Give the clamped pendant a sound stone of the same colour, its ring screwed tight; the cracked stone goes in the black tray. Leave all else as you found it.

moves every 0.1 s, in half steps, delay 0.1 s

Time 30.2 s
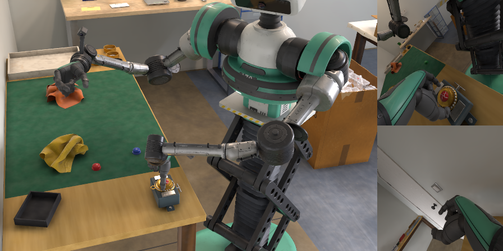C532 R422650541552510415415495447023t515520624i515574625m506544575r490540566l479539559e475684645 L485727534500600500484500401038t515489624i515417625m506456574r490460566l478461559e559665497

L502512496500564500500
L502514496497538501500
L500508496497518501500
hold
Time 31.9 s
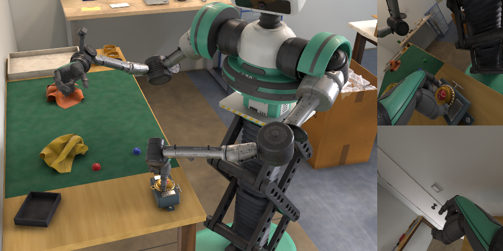C532 R422650541552510415415495447023t515520624i515574625m506544575r490540566l479539559e475684645 L485729534501600499505499400026t514481624i515424625m506456569r490460561l479461555e561667496

L502496501500392500500
L502496501500400500500m500500497r500499497l500499498
L502496501500406500500e553508481
L501496503500408500500i502515497m500500497l500499498
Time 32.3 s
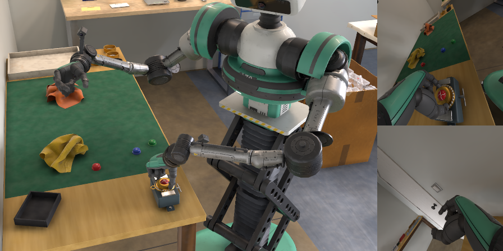C532 R422650541552510415415495447023t515520624i515574625m506544575r490540566l479539559e475684645 L485729534501600500572499430026t515481624i514424625m506456565r490459558l479460553e578668487

L503496503499406497500
L503496503499398497500m500499498r499499499l500499499
L500496504498390499500
L498496504496386498500
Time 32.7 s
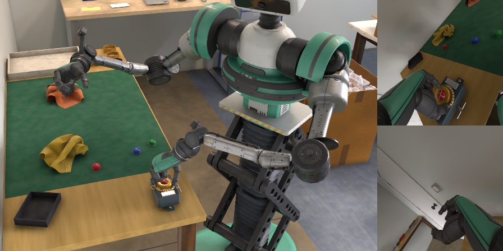C532 R422650541552510415415495447023t515520624i515574625m506544575r490540566l479539559e475684645 L485728534501600501600499492026t515480624i515423625m506455563r490458557l478459551e584673487

L498496504496384498500t502488498r500498499
L498496504496384498500
L498496504497388497500e434536583
L498494504497396497500
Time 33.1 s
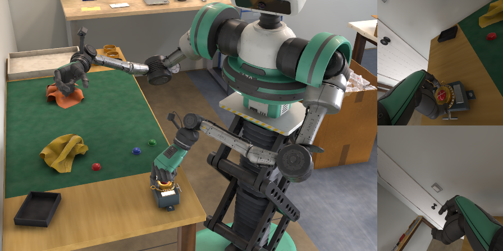C532 R422650541552510415415495447023t515520624i515574625m506544575r490540566l479539559e475684645 L485728535499600501574500567027t515481624i515424625m506455562r490457556l478458551e578685501

L498494504495412496500
L498496504497448497500
hold
hold
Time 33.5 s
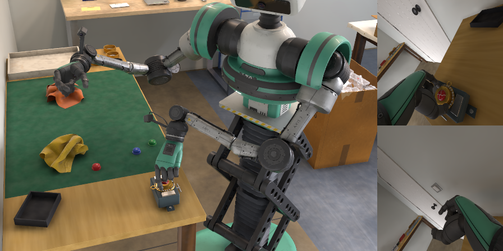C532 R422650541552510415415495447023t515520624i515574625m506544575r490540566l479539559e475684645 L484727535500600500532500595027t514481625i515424625m506455562r490457556l478458551e567689514

L501494503
L499492502500502500500t501494499i501507499
L498488504500510500500t499500500i499500500
L498486504500538500500t500501500i500499500
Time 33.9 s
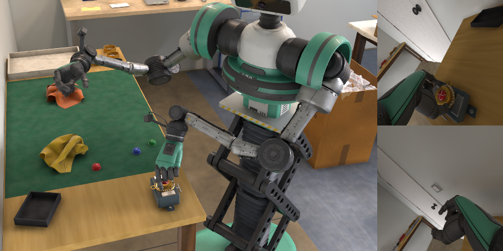C532 R422650541552510415415495447023t515520624i515574625m506544575r490540566l479539559e475684645 L484727535500600500533500594027t515482625i515423625m506455562r490457556l478458551e567689515

L502490501502568501500t500502500i500499500e535484441
L503496499502590501500t500503500i501498500e553476422
L503496497501600503500t500504500i500497500
L503496499501606503500t500507500i500495500m500501505r500501502l500500502e557460424
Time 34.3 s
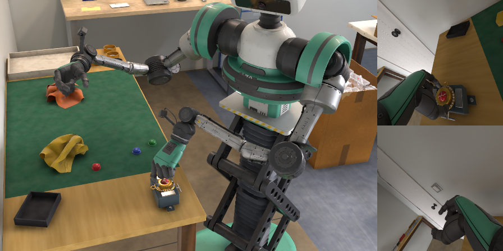C532 R422650541552510415415495447023t515520624i515574625m506544575r490540566l479539559e475684645 L484725535500600500575500567031t515484625i515421625m506455562r490457556l478458551e573686505

L503498499504608502500t500505500i500497500m500501506r500502506l500501503
L501498498504608502500m500500506r500501504l501503504
L501498498503606503500m500500506r500502506l501502505
L499496497503602503500m500500505l500500503
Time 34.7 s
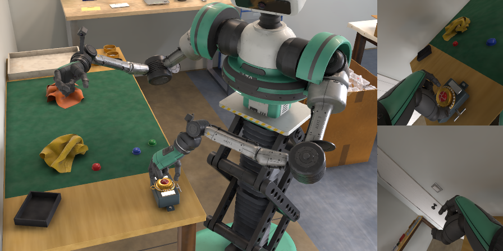C532 R422650541552510415415495447023t515520624i515574625m506544575r490540566l479539559e475684645 L485726535501600499600499496037t514489625i515418625m506456569r490458561l478461555e582678491

L499496497503598503500m500501504l500500503
L498498495503596503500r500500502
L499500497504596502500m500500501r500500502
L499502497502598501500l501500501
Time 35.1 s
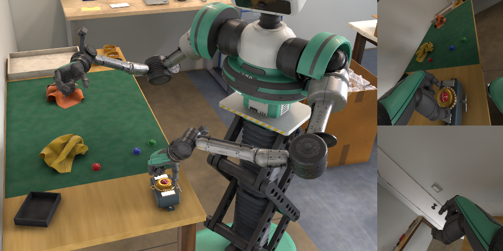C532 R422650541552510415415495447023t515520624i515574625m506544575r490540566l479539559e475684645 L485726535500600499574499433037t515489625i515418625m506457574r490460565l478461559e581668486

L500502500502602501500
L500502500501606503500e418488542
L499502502503608503500
L499504502501606503500
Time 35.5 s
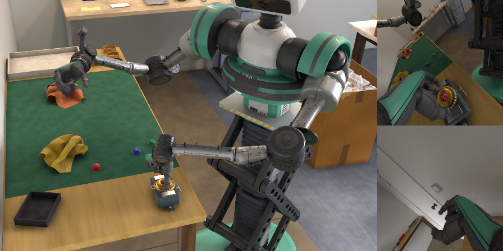C532 R422650541552510415415495447023t515520624i515574625m506544575r490540566l479539559e475684645 L485726534500600500510500400037t515489625i515418625m506456574r490460566l479461559e567667492

L501506503499602502500
L503508499499584502500
L500512496500562500500
L500514494498536499500
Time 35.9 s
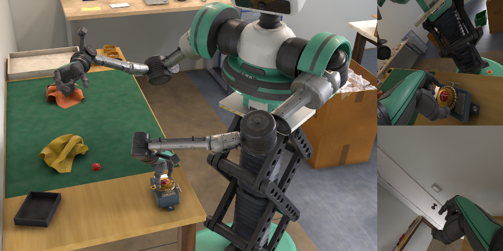C532 R422650541552510415415495447023t515520624i515574625m506544575r490540566l479539559e475684645 L485727534500600501447501415037t515489625i515418625m506456574r490460566l479461559e551663505

hold
L502502496497504501500
hold
hold
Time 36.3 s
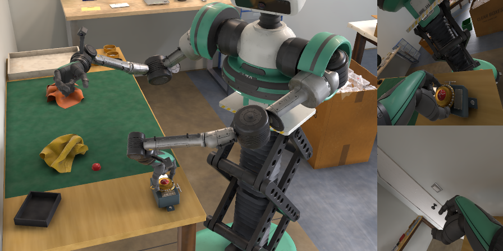C532 R422650541552510415415495447023t515520624i515574625m506544575r490540566l479539559e475684645 L485729534500600500438500422037t515489625i515418625m506456574r490460566l479461559e547662510

hold
L499500502500498500500t500497500i500504500
Lt500492500i500509500
L502500501t500499500i500501500
L502498501500494500500t501495500i501505500m500500499r500500499l500500499
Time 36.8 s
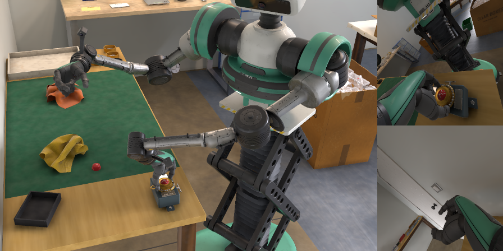C532 R422650541552510415415495447023t515520624i515574625m506544575r490540566l479539559e475684645 L485729534500600500439500421030t515485625i515422625m506456574r490460566l479461559e547662510

L501498498500464500500t501491499i501509499m500500497r500500497l500500498e525504465
L500500500501432498500t501485498i501515498m500500497l501500497
L503498497499406497500i501513498m500500497r500500497
L503498499499392497500t501486497i501516497m500500497r500500497l501499498
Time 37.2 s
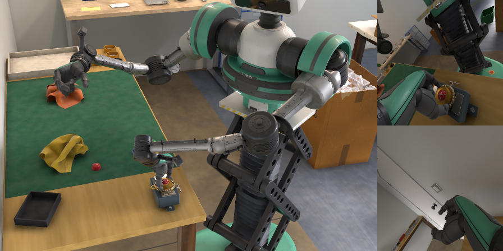C532 R422650541552510415415495447023t515520624i515574625m506544575r490540566l479539559e475684645 L485729534500600500466500406027t515482624i515425625m506456571r490460563l479461557e552664504

L503498499501386498500m500500497r500500497l500500498e602520429
L501496498500386500500m500500497r500500497l500500498
L502496501500392500500t502486498i502515497m500500497r500500497l500500498
L502496501500400500500
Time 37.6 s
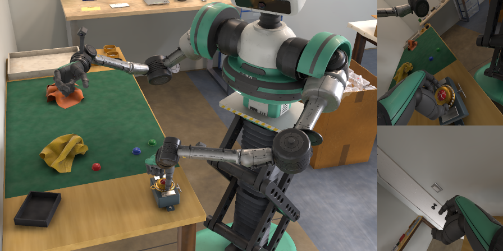C532 R422650541552510415415495447023t515520624i515574625m506544575r490540566l479539559e475684645 L485729534501600499543499410026t514482624i514424625m506456567r490460560l479461554e571668490

L502496501501404498500m500500497r500499498l500499498e553508481
L501496503501406498500
L503496503498406499500
L503496503498400499500t503487498m500499498r500499499l500499499
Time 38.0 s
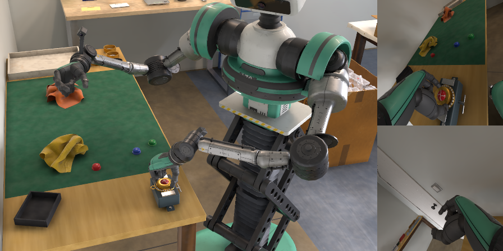C532 R422650541552510415415495447023t515520624i515574625m506544575r490540566l479539559e475684645 L485729535501600500590499457026t514481624i515424625m506456564r490459558l479459552e582670486

L500496504498390499500
L498496504496386498500
L498496504496384498500r499499499
L498496504497384497500
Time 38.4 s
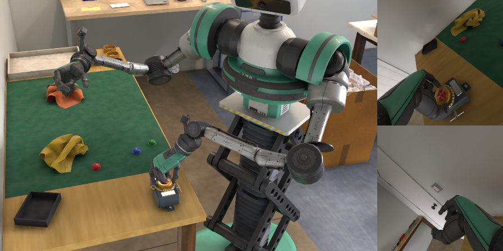C532 R422650541552510415415495447023t515520624i515574625m506544575r490540566l479539559e475684645 L485728535500600501595500532027t514481624i514424625m506455562r490459557l478459551e582680493

L498496504497386497500
L498496504497396497500e434524583
L498496504496412498500
L498496504496448498500
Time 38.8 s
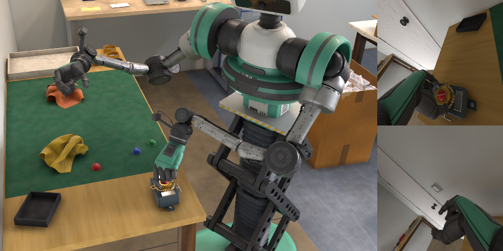C532 R422650541552510415415495447023t515520624i515574625m506544575r490540566l479539559e475684645 L484727535499600501546499589027t514481624i515424625m506455562r490458556l478459551e571688509

hold
L501496503
hold
Lt502491499i502511499
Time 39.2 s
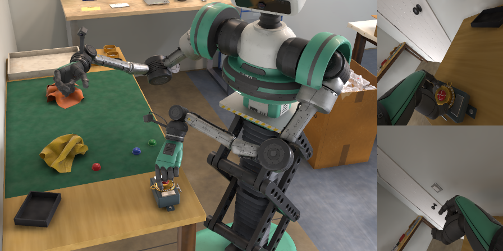C532 R422650541552510415415495447023t515520624i515574625m506544575r490540566l479539559e475684645 L484727534499600500532500595027t515481624i515424625m506455562r490458556l478459551e567689515

L498492504500502500500t500497500i500503500
L498488504500512500500t500501500i500499500
L499488502502540501500t500502500
L502490501502570501500t499503500i500499500e538484438
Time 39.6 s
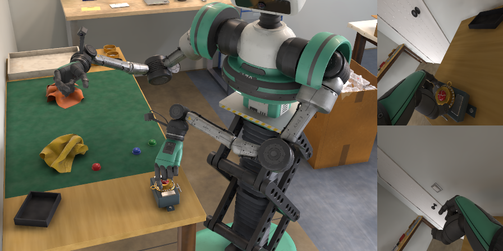C532 R422650541552510415415495447023t515520624i515574625m506544575r490540566l479539559e475684645 L484726535499600500538500592028t515482625i514421625m506455562r490458556l478459551e567689514

L504496500502592501500t500503500i500498500e553474422
L503496499502602501500t500507500i500495500m500501502r500501502l500501501
L503496499501606503500i500497500m500501506r500500504
L501496498503608503500r500501503l501502505e547454431
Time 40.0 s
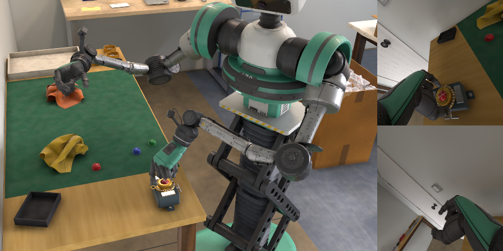C532 R422650541552510415415495447023t515520624i515574625m506544575r490540566l479539559e475684645 L484725535501600500587500550035t514487625i514418625m506456564r490459557l478459552e576684501

L501496498503608503500m500500506r500501506l501501504
L499496497503606503500t501500500m500500506
L499496497503600503500m500500505r500500504l500500502
L499496497503598503500m500500503r500500502
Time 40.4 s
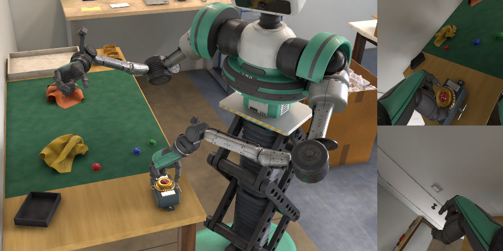C532 R422650541552510415415495447023t515520624i515574625m506544575r490540566l479539559e475684645 L485725535500600499597499476037t515490625i514418625m506456572r490460564l479460556e583675488

L498498495503596503500r500500502l500500502
L497500497504596502500
L498500499502600501500l500500502
L500500500501604503500
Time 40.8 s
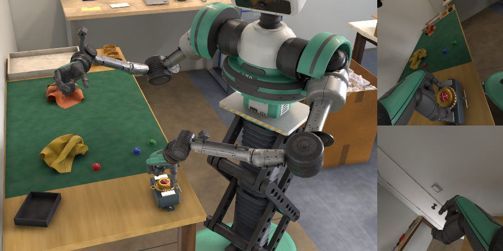C532 R422650541552510415415495447023t515520624i515574625m506544575r490540566l479539559e475684645 L485726535501600500560499420037t515489625i514418625m506456574r490460566l478461558e578668486

L500502500501606503500l501500501
L499504502501608503500
L499504502501606503500e407474564
L501504503499600502500
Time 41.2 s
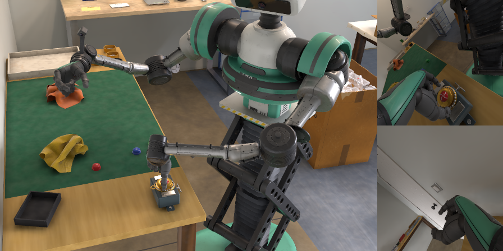C532 R422650541552510415415495447023t515520624i515574625m506544575r490540566l479539559e475684645 L485726535500600500489500401037t515489625i514418625m506456574r490460566l479461560e563667495

L501508498499582502500
L502514496500560500500
L502512494498534499500
L502506496
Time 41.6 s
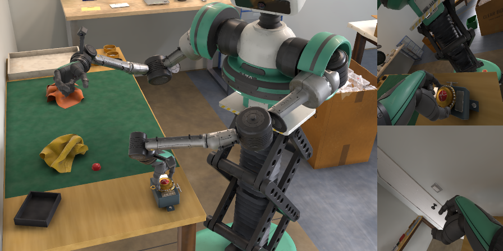C532 R422650541552510415415495447023t515520624i515574625m506544575r490540566l479539559e475684645 L485728534500600501440501420037t515489625i514418625m506456574r490460566l479461560e548662508

hold
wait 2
Li501501500
Lt500494500i501507500
L498500499t500489500i500511500
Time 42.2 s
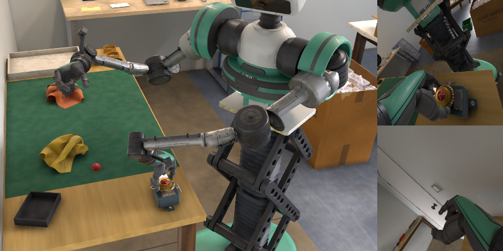C532 R422650541552510415415495447023t515520624i515574625m506544575r490540566l479539559e475684645 L485729534500600500438500421037t515489625i515418625m506456574r490460566l479461560e547662510

L500500500500492500500t500496500i500504500
L500500500500464500500t500492499i501508499m500500498r500500497l500500498
L500500500500432500500t501487497i502515497m500500497e554516440
L501498498499406497500t501485497i501515497m500500497r500500497l501500497
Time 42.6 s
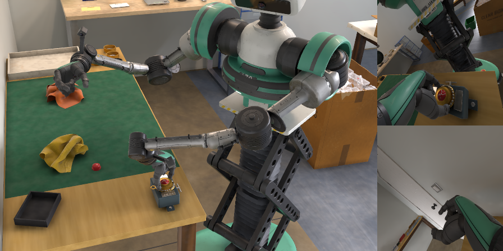C532 R422650541552510415415495447023t515520624i515574625m506544575r490540566l479539559e475684645 L485729534500600500446500416028t515483625i515424625m506456573r490460565l479461559e549663508

L503496499501392498500t501483497i501518496m500500497r500500497
L503496499501386498500m500500497r500500497l501500498
L503494499501386498500m500500497r500500497l500500498e596512438
L502494501500392500500t502484497m500500497r500500497l500500498
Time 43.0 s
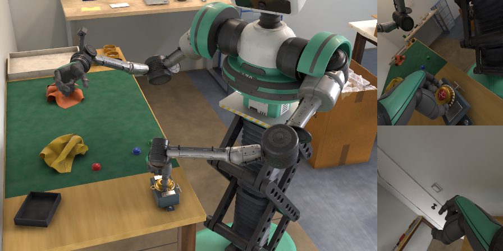C532 R422650541552510415415495447023t515520624i515574625m506544575r490540566l479539559e475684645 L485729534501600499515499401026t515481624i515425625m506456569r490460562l479461556e566668493

L502494501500400500500e567502467
L502494501500404500500m500500497r500499497l500499498
L501494503500406500500
L503496503499406497500e527530509
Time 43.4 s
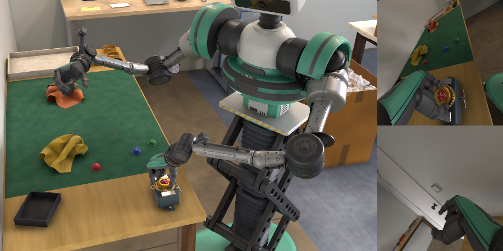C532 R422650541552510415415495447023t515520624i515574625m506544575r490540566l479539559e475684645 L485729534501600500577499436026t515481624i515425625m506456566r490460558l479460553e580669486

L503496503499400497500m500499498r500499499l500499499
L500496504498390499500
L500496504496386498500
L498498504496384498500r499499499l500499499
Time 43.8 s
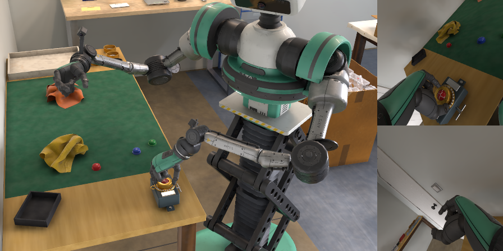C532 R422650541552510415415495447023t515520624i515574625m506544575r490540566l479539559e475684645 L485728535501600501600499502026t515481624i514424625m506455563r490458557l478459552e584677490

L497498501496384498500e443546576
L497498501496386498500
L497498501497396497500
L499498502497412497500
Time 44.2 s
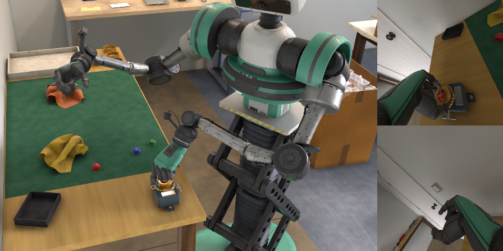C532 R422650541552510415415495447023t515520624i515574625m506544575r490540566l479539559e475684645 L484727535499600501567500574026t516481624i514425625m506455563r490458556l478458551e574687505

L502496501497448497500
L502494501498480499500
L500492500498496499500
L500492500
